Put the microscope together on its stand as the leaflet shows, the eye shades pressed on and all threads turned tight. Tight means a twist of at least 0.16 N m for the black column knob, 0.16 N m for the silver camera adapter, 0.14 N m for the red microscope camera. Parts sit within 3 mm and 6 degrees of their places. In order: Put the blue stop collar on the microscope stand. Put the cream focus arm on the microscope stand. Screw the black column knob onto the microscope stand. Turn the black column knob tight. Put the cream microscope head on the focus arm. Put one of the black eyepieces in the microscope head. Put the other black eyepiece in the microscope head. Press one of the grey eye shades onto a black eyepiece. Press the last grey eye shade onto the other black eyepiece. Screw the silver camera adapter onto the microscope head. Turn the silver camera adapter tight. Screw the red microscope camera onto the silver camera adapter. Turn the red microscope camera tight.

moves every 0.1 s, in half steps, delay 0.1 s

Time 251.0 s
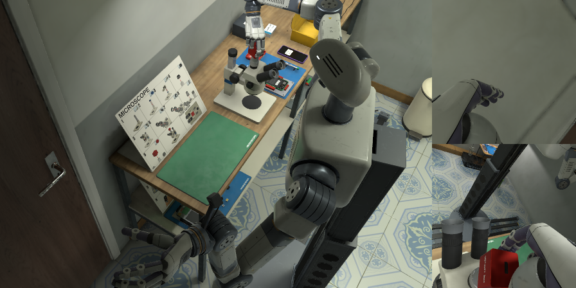C552 R552775589500600500511500401051t515513624i524575626m507583625r490540565l478539559e611717569 L462688328402483500494535594096t515512623i521394624m504394625r487393622l472396602e522788357

R502500501499616502500t502532492i498482496m500484496r500500497
R500500500501616503500r500500497l501501498e605526460
R501500498502616501500l501501498
R501500498500616500500m500484497r500500497l500500498e598530449
R503500499499616502500l500500498
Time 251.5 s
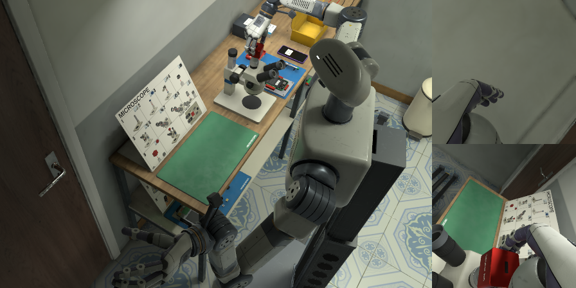C552 R552775589500600500425501433048t515515624i524575625m506581625r490540561l479540555e633722561 L463688329402483500494535594096t515512623i521394624m504394625r487393622l472396602e522788357

R501500498501608503500r500501497l500500498
R501500498502602501500
R501500498500594500500l500501498e541482471
R501500498500590500500
R501500498501586498500t504531492r499501499e513492489
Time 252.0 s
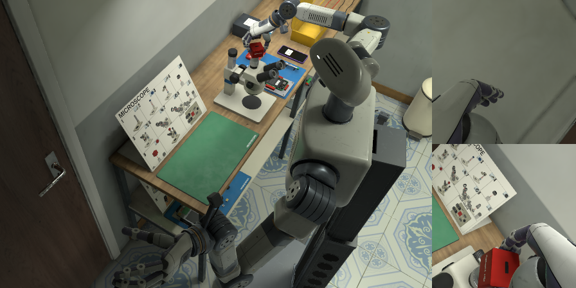C552 R552775589500600500400500509048t514515624i524575625m507581625r491541557l479540553e650722551 L463688329402483500494535594096t515512623i521394624m504394625r487393622l472396602e523788357

R501500498501588498500e501506498
R499500497501590498500
R499502497501596498500r500502499l500501500
R499502497499604497500
R499502497499612497500e426496551
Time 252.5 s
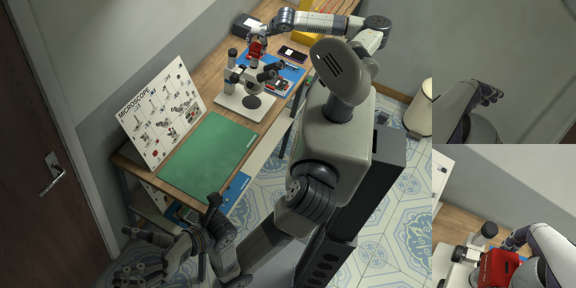C552 R553775590499600500440500580048t514515624i524575625m507581625r490542556l478541551e649721552 L463688329402483500494535594096t515512623i521394624m504394625r487393622l472396602e523788357

R499502497499616497500
R499502497499604497500
R499504497500580496500
R499506497500556496500
R499510497499546497500
